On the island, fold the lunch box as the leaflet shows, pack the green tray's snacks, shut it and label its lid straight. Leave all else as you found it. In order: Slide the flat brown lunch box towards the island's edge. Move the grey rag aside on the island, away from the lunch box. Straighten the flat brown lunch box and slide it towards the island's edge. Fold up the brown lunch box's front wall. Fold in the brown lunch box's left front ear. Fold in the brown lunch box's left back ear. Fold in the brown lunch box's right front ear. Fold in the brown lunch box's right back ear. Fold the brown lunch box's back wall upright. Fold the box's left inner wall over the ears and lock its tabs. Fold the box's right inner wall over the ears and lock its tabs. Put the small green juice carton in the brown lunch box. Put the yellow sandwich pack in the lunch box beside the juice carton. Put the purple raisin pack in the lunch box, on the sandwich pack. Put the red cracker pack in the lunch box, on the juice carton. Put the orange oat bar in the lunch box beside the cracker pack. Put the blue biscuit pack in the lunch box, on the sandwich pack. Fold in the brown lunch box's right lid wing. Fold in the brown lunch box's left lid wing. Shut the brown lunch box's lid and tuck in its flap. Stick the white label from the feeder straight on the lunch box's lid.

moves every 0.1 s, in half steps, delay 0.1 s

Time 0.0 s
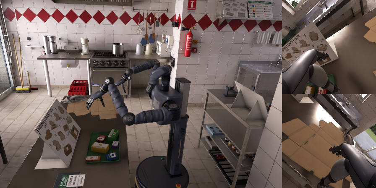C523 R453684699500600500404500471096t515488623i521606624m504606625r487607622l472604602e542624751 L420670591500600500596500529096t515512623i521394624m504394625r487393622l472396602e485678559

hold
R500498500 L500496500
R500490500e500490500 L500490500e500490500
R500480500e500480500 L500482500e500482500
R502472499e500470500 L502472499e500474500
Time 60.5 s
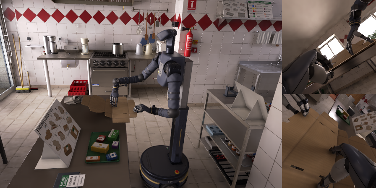C523 R446713697499600497499497400096t515488623i521606624m504606626r487607622l472604602e507667767 L493715664412546490546589505009t515466624i520441625m504442624r488443621l473443609e571683599

L485464520503506476500t501506500i500494500m500494501r500493500l500492500
L479460522502508474500t501504500m500495501r500495500l499493500e494496487
L474460523502508474500t502504499i500494500m500494500r500495500l499493500e487498492
Rt501502501 L467462523502508474500r500496500
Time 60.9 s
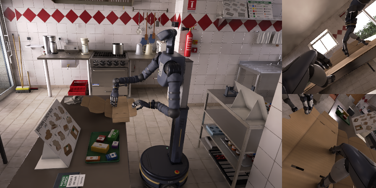C523 R446713697498600497498497400096t515487623i521606624m504605626r487607622l472604602e507667767 L490707669422563496563578503029t514478624i521434625m504434625r488433621l472432609e570682596

Rm498504500 L463464524502508472500t503502499i500494500m500495500r500495500l500494500
L458468524501510470500t503499500
L454472522501510470500t503498500i500496500m500496500r500496500l500496500
Rm499504500 L451478517498508470500t503495500
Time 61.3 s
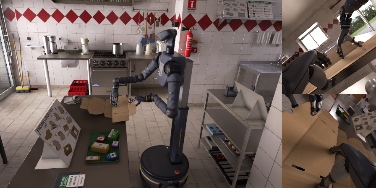C523 R446712697498600499498499400096t514486622i521606624m503606626r487607622l472604602e507666767 L484700673437578501578563498043t514486624i521428625m504429625r488428621l472426609e565683598

Rt502504502 L447484515497508468500t503492500
L444488507499508467500t502491500
Rt503505502 L441494500498506470500t502489500e434494510
Rm501503500 L441500495498504472500t502487500e435490509
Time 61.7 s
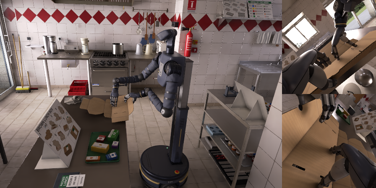C523 R445712697498600499498499400096t515488623i521606624m501607625r487607622l472604602e507667767 L475698675457590504590543492047t514489624i521427625m504427625r488427621l472425609e554683601

Rm502502500 L439508494498500477500t502494500i500502500m500502500r500502500l500502500e442490511
L446516489498498480500t502486499i500503500r500505500l500505500
Rm503501500 L454522483499498484500t502477497i500508499m500504499
Rm504500501 L463522479499498488500t503465493i500512497m500506498
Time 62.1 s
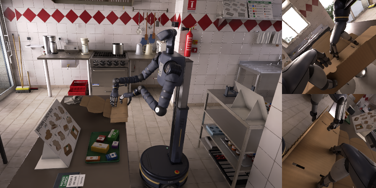C523 R445713697498600499497499400096t516490624i521606624m501611624r487607622l472604602e507667767 L466701674471596503595529491042t514487625i521431625m504429625r488431621l472429609e544681602

Rt501501500m504497501 L472524478
Rm505495502 L478522479t502479495i500505499m500504499r500501500l500501500
Rt500499500m505494502 L485524481499498506500t500493499i500501501m500504501r500507500l500507500
Rm506492502 L490518485t499503501i500498501m500502501
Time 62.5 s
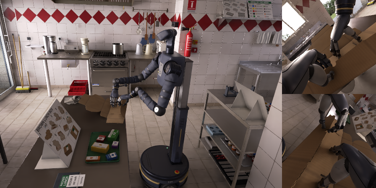C523 R445713697499600499497499400096t516490623i521606624m503612624r487607622l472604602e507667766 L462704671472596503596528491013t518465621i521438624m504436623r488434621l472431609e544680601

Rm505491502 L495512489498498501500t498507502i500498501m500499501
Rt501499500m504490503 L498504497498498497500t497504501i500503500m500502500r500504500l500504500
Rt500499500m503490503 L505494507498498494500t498501501m500502500
Rt500499500m503490503 L509488513t499500501i500500501m500500501r500499500l500499501
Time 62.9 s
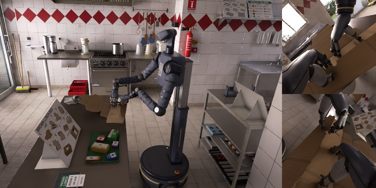C523 R445713696499600498497498400096t516488623i521606624m505610624r487607622l472604602e507667766 L463703671474596503596527491018t515471623i521439624m504438624r488440621l472438609e543680601

Rm503489502 L510486515500500503500t500504501i500493501m500493501r500491500l500491501
L515486514500500507500t500507501i500489501m500490501r500491500l500490500
Rm502488502 L522486514501498512500t501503500i500493500m500494500r500492500l500492499
Rt499499500m502488503 L534490513501498516500t501503500i500495500m500496500r500493500l500494499
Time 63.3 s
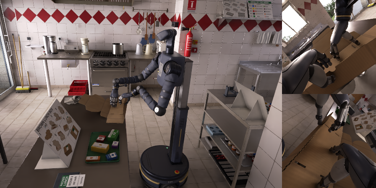C523 R445713696499600498498498400096t516487623i521606624m505609624r487607622l472604602e507667766 L467699674469595503595531491035t514479624i521429625m504429625r488431621l473428609e546681603

Rm502487503 L543488509501498519500t502501500l500496500e539508490
L546484507500498522500e541506486
L541476503502498520500
Rt499500500m501486502 L528464502501496516500t500499500
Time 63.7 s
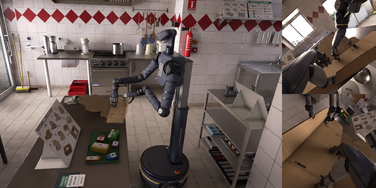C523 R445713696499600498498498400096t516487623i521606624m505609625r487607622l472604602e507667766 L476695675455589504589545493038t516480624i521427625m504427625r487426621l473424609e554683601

L514456502500496510500
Rm501485502 L505472504
L500492503500500500500
Rm502485503
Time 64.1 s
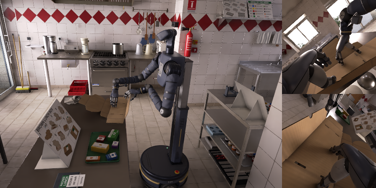C523 R445713696499600497498497400096t515487623i521606624m504608625r487607622l472604602e507667766 L478689676451587503587550494037t516480624i521427625m504427625r487426621l473424609e556683602

Rt500501500
hold
Rm501485502
Rt499502500 L497502502
Rt499503501m501484502 L497502502
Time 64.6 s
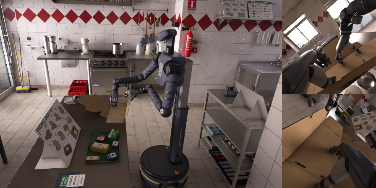C523 R445713696499600497498497400096t515487622i521606624m504608625r487607622l472604602e507667766 L478689676451587503587549494037t516479624i521427625m504427625r487426621l473424609e556683602

Rt500503501
Rt500504501m501484502 L497502502
Rt500505501
Rm501484502
Rt500505502 L498500501
Rt500506502m501484502
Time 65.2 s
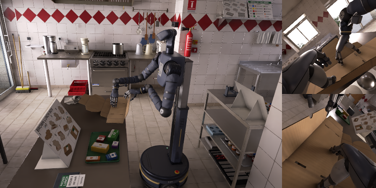C523 R446713696499600497498497400096t515488623i521606624m504607625r487607622l472604602e507667766 L477689676451587503587549494037t516479624i521427625m504427625r487426621l473424609e556684602

hold
Lt499499500i500501500m500501500r500501500l500501500
L505518497500494507500t500496500i500502500r500502500l500502500
R503522508508500497500t501505501 L515542487499486520500t500492498i500504499m500502499e542502490
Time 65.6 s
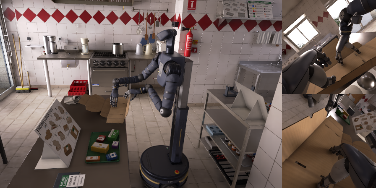C523 R446713696499600497498497400096t515489623i521606624m504606625r487607622l472604602e507667766 L477689676450586503586550495036t515479624i521428625m504428625r488426621l473425609e556684602

R503522508510500498500m501484503 L511554485499486523500t500497500i500502500m500501500e539502490
R502524506t501506501 L491550491500490517500t500503500i500498500m500499500r500499500l500499500e517502500
R502524506509500496500t500503501 L469530497501492502500t500506501e492502510
Rt500501500m500486503 L458506500501496484500
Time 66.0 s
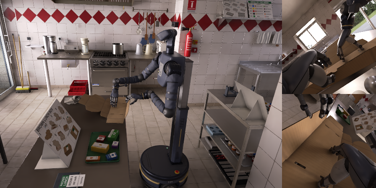C523 R446713696498600498498498400096t516492624i521606624m505605625r487607622l472604602e507667766 L477699673440580498580560503034t515477624i521428625m504428625r487427621l473425609e561684602

R502526510t500500499 L454492500500498473500
L454490500501500467500
Rm500487502 L452492502502502472500
Rt501501501 L454498500501502477500t500498500
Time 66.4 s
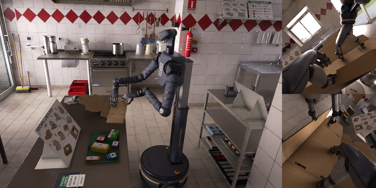C523 R446713696498600498498498400096t515492623i521606624m504605626r487607622l472604602e507667766 L469698673457590499590543504040t515482625i521427625m504427625r487427621l473425609e552684607

Rm500488502 L457504501500500483500t500496500
L457510501500500483500t500496499r500501500l500501500
L460516501500500486500t500493499i500501500m500501500r500506500l500505500
Rt501501500m500489502 L464520501501500487500t501489499i500503500m500502500
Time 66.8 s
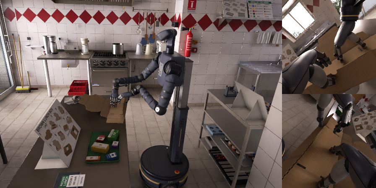C523 R446713696498600498498498400096t515492624i521606624m504605625r487607622l472604602e507667766 L461700673469595499595531504040t515483625i521428625m504428625r487429621l473427609e545683611

Rt501500499 L471522501500500490500l500504500e476494504
Rm500490502 L474524501t501491499r500501500
Rt501500500 L478526500
Rt501501501 L481528501499498506500t501490498i500503499m500502499r500502500l500502500
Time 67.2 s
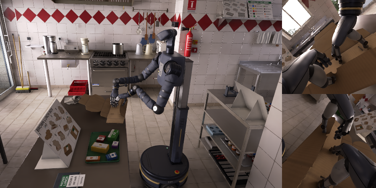C523 R446713696498600498498498400096t515492623i521606624m503605625r487607622l472604602e507667766 L457703673474596500596526504035t514480624i521430625m504429625r488433621l473430609e541682612

Rm501490503 L484530499499498508500t502488498
Lt503486498i500503499r500499500l500499500
Rm503490502 L488522496498500501500t503486498i500502500m500502500
Rm503490502 L492512496498500497500t504485498i500502500r500496500l500496500
